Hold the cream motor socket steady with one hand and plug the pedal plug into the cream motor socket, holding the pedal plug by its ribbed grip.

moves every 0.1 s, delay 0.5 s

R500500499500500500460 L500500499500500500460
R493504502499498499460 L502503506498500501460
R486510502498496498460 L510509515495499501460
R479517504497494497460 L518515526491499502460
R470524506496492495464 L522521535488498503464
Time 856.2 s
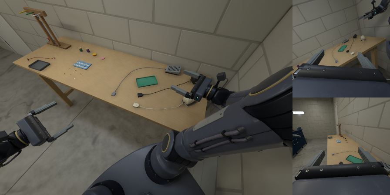C553 R536599349421507561561494579110e551537271 L412613310569507572563543435110e398548226

R465529508495491493500 L523525541486496504500
R463531507495491492500 L522525542486495504500
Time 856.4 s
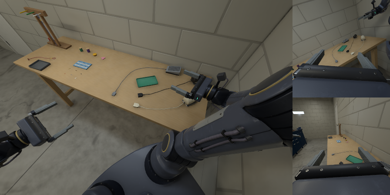C553 R534600350420508560559495580095e551537272 L413614312569509572563542435095e398549226

R464531507495491492500 L521525542486494504500
R466531506495491492500 L520525542486493504500
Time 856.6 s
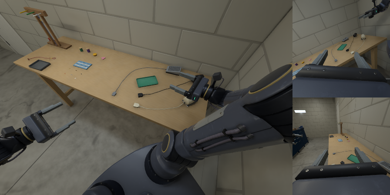C553 R528605351418512555555495583070e552537274 L417618318568515572563538432066e397549229

R468533507495492491500 L519526543487492503500
R469534506495493489500 L517526542487491503500
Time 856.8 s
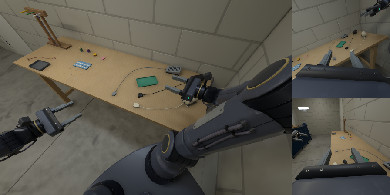C553 R520611352415519549549495587051e554537279 L422624327566525571564532430051e397550234

R470535506495494488500 L515527543487490503500
R472536505496495488500 L513527543488489503500
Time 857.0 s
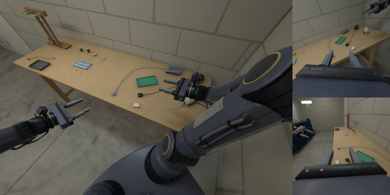C553 R512618354413525542542496591051e555538285 L426630336562534571566526430051e396551241

R474538505496495487500 L512529543488488503500
R476540505495496486500 L510530542488486502500
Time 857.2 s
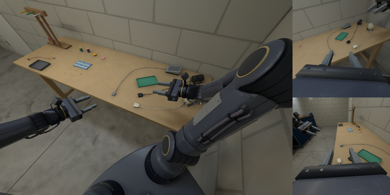C553 R507624355412531537538497592051e555539292 L429634343558540571569522431051e397553248

R479541505494498486500 L507531541489485502500
R482543503494499485500 L505533540489483501500
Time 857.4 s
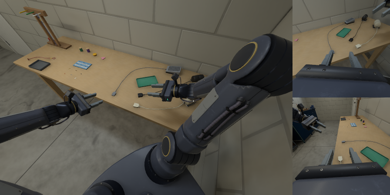C553 R499633357414542530532497595051e555541298 L433641355551550570574516435051e399555257

R486540502495500485500 L503532536490483500500
R491535501496501487500 L501528530492485499500
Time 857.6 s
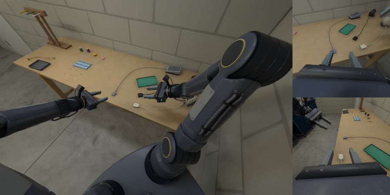C553 R493642358418551526528497596051e553543306 L436648365544557569579511440051e402558266

R494528501497501490500 L499522523494488499500
R496522500497501492500 L499517516495490499500
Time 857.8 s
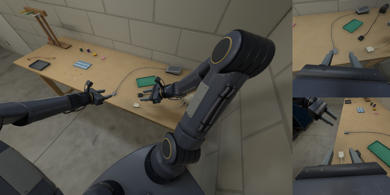C553 R489652359424561522526499596051e550545313 L437655373536563569586507449051e408562275

R498512499498501495500 L498510509497494500500
hold
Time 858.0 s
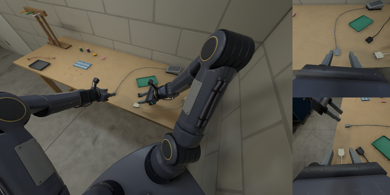C553 R486660360431569519526499596051e547548320 L438662381528568568591503459051e417566284

hold
hold
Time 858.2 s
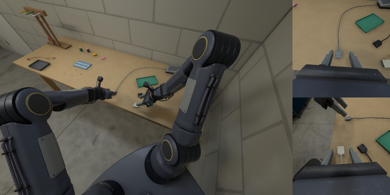C553 R485665360435573518527500596051e543550325 L438666385524570567594501465051e425569290

L500500499
hold
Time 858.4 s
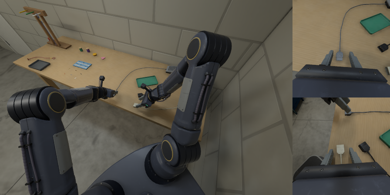C553 R484669360438576517527500596051e541551327 L438669387521572566595500469051e429571292

hold
hold
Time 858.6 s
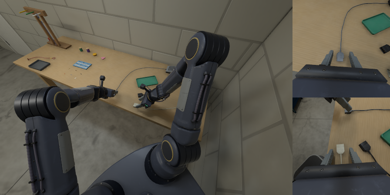C553 R484669360438577518528500596051e541551327 L437669387521572566595500470051e430571293

hold
hold
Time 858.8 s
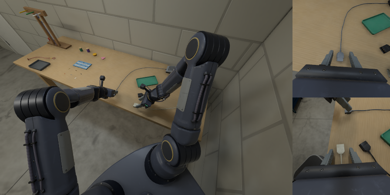C553 R484669360438577518528500596051e541551327 L437669387521572566595500470051e430571293

R499499498 L499498497
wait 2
L500500499
hold
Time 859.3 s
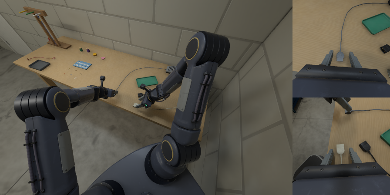C553 R484669360438577518528500596051e541551327 L437669387521572566595500470051e430571293

R499501499 L500501500
R496508499 L500508502500499499500
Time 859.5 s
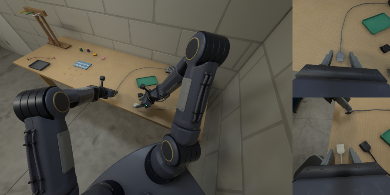C553 R484668360438577518528500596051e541551327 L437668387521572566595500470051e429571292

R492515500 L500515505
R492516500 L500516506
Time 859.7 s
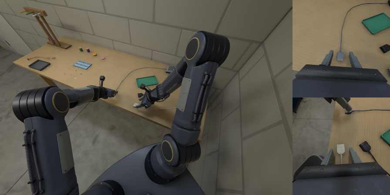C553 R484668360438577518528500596051e541551327 L437669387521572566595500470051e429571292

R494512499500499500460 L501512504501500500460
R497506499500499500460 L500505501501500500460
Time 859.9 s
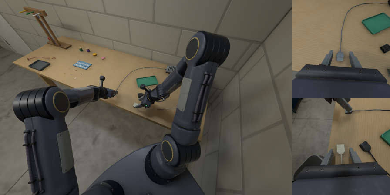C553 R484669360438576518528500596051e541552327 L437669388521572566595500470051e429571293

R498502499501500500460 L499502499500500500460
L500499499500500500460
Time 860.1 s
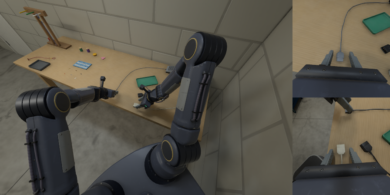C553 R482672360438577518528500596051e540554330 L437672389521572566596500471051e428574294

R500499498500500500460 L500499499500500500470
R500499499500500500465 L500499499
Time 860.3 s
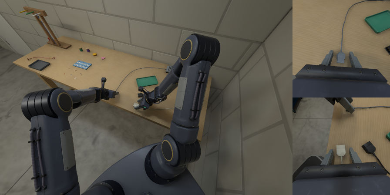C553 R481675360438577517527500596051e539556333 L438675390521572566596500471051e427577296

hold
hold
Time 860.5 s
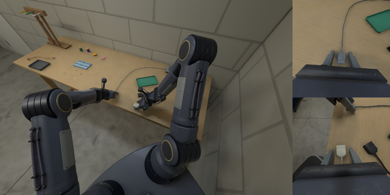C553 R481676360438576517527500596042e539557334 L437676390521572566596500471028e427577296

hold
hold
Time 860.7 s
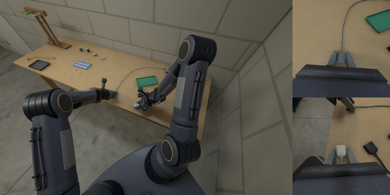C553 R481676360438576517527500596030e539557334 L437676390521572566596500471027e427577296

R500492499496502501500 L501490499500498498500
R500485499491505504500 L503481498499496496500
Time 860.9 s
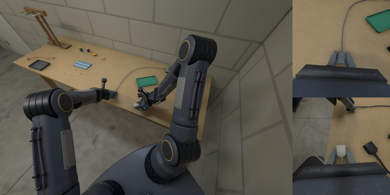C553 R481676360438576517527500596029e539557334 L437676390521572566596500471027e427577296

R501481499485508507500 L507476497498492490500
R501481499479511509500 L511476497497488485500
R501481500476512510500 L514476497496485483500
R503482500475513511500 L518477496495485483500
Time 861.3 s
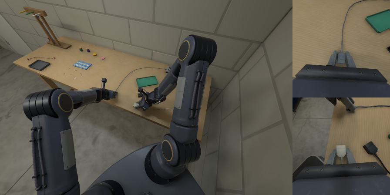C553 R481675360438576516528502596029e539556333 L438675390521572566596499472027e428577296

R504482501476513511500 L523480495496486484500
R504483503476513511500 L525482496496485483500
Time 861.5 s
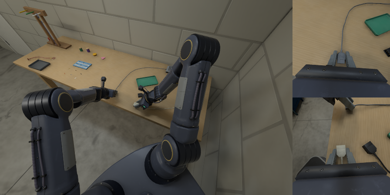C553 R481671360435575512533514593029e540555331 L439670390522571567597492477027e431573294

R504484503476513511500 L527484495496485483500
R505484503476512511500 L529486495496486483500
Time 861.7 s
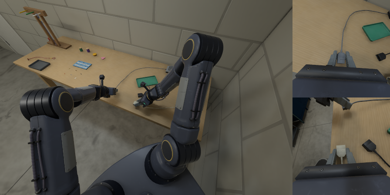C553 R481668360431572507538528588029e540553330 L441666390523570567597482485027e434570292

R507484504476512511500 L531487494496485483500
R507485505476513511500 L532489494496485483500
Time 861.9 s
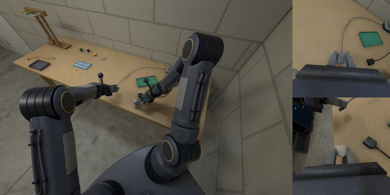C553 R482664361426567501543547577029e540554330 L445661389525570567595469497027e438567291

R507486505476513510500 L533491494496485483500
R508487506477513510500 L532493495496485483500e511497497
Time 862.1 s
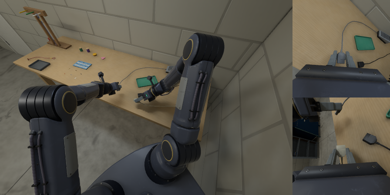C553 R483660362420559496546566559029e541555331 L452657388526568568589455511027e441565289

R509488507477513511500 L531494495496486483500
R510489507476513511500 L531495494496486483500
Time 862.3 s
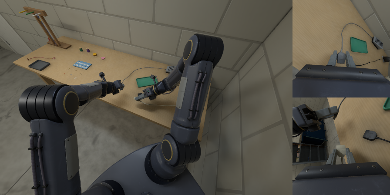C553 R485656363415552493545579542029e542556332 L459654387527567569580445522027e443563288

R511489507476512511500 L528496495496485483500
R512489508477512511500 L527498496496485483500
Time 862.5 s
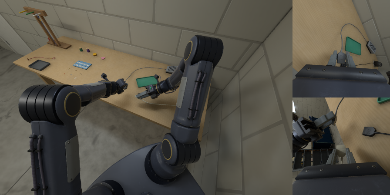C553 R486653364410544493541588522029e543557333 L466652386527566570569436533027e445561286

R513490509476513511500 L525499496496485483500
R512492509477512510500 L520499497497486484500
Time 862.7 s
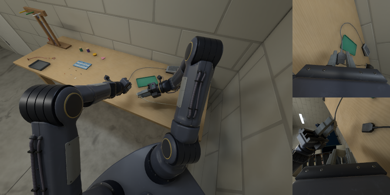C553 R488651366407536495535593502029e545559335 L473651386528564571557429542027e447561286

R511493508480511509500 L516500497497487486500
R509494506484509507500 L511501498497490488500
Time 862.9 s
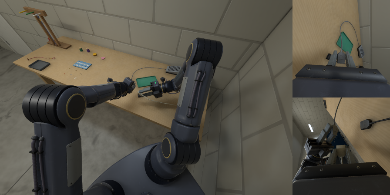C553 R490649367404529497530595487029e547561336 L478651385528563572546425548027e452560285

R508495505489506505500 L508501499498493491500
R507496504495503502500 L505501499499496495500
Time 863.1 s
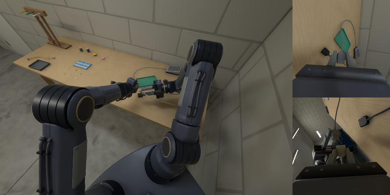C553 R494647370402519503517591463029e548563338 L485651384528562574526421556027e458561284

R504498502498501501500
R501499500
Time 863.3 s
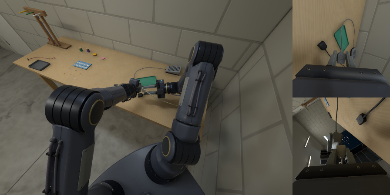C553 R496645372401514508507585448029e550564338 L488651384527560575512421560027e464561283

hold
hold
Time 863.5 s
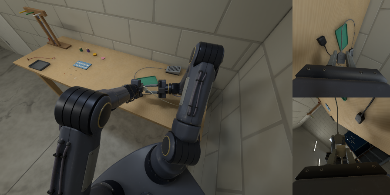C553 R498644374401511512501580440029e551565339 L490651384527560576502421561027e465562283

hold
hold
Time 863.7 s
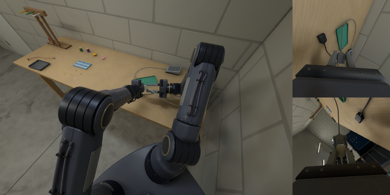C553 R499644374401510513500579439029e551565339 L491651384527559576500421562027e466562283

hold
hold
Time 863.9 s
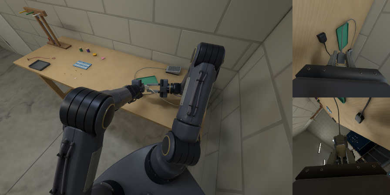C553 R499644375401510513500579438029e551565339 L491651384527559576500421562027e466562283

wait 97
L502498497501499500500
L503498496
L503498495500499499500
L501497496
L502497496500500500500
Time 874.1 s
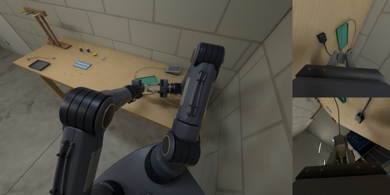C553 R499644375401510513500579438029e551565339 L491651384527559576500421562027e466562283

L502497496
hold
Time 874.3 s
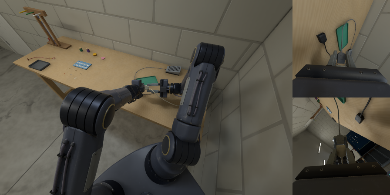C553 R499644375401510513500579438029e551565339 L492651383527559576500421561027e469562282

L501498498
hold
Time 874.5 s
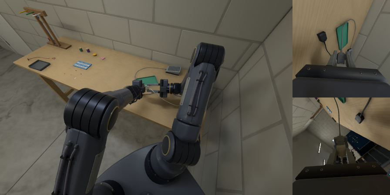C553 R499644375401510513500579438029e551565339 L492651383527559576499421561027e469562282

hold
L501498497
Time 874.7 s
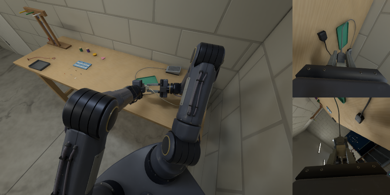C553 R499644375401510513500579438029e551565339 L493650382526559576499421561027e470561281

R498500500 L502497496
R497501501 L503496495
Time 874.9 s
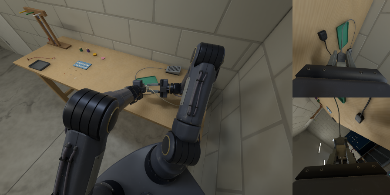C553 R499644375401510513500579438029e551565339 L493650382526559576499421561027e470561281

R497501502 L504495494
R497502503 L505494493
R497502504 L506494492
R497503504 L507494492
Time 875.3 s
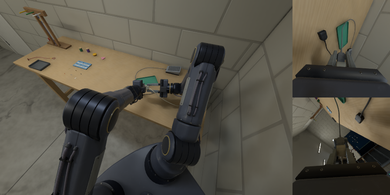C553 R499644374401510512500579438029e551565339 L493650382526559576499421561027e470561281

R497502503 L506494493
L506495494
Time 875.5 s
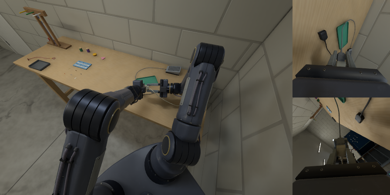C553 R499644374401509512500579438029e551566339 L493650382525559576499421562027e471561280

R499500502 L505496496
R500500501 L504497497
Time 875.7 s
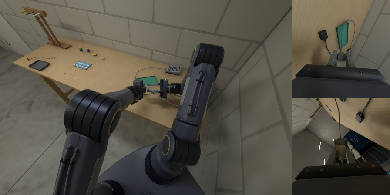C553 R499644375401509511500579438029e551566340 L493650381525560576499421562027e471560279

R499499499 L502498498
R499498499 L500499499
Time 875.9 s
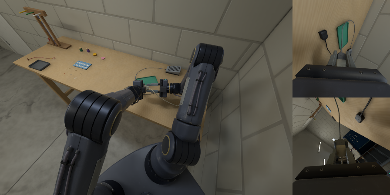C553 R499644375401509511500579438029e551566340 L493649381524560577499421562027e472560279

R499498498 L499499500
hold
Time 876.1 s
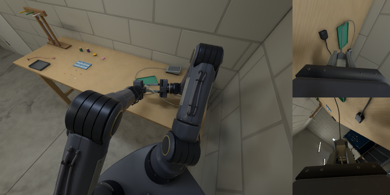C553 R499644375401509512500579438029e551566339 L493649381525560577499421562027e472561279

hold
L499499499
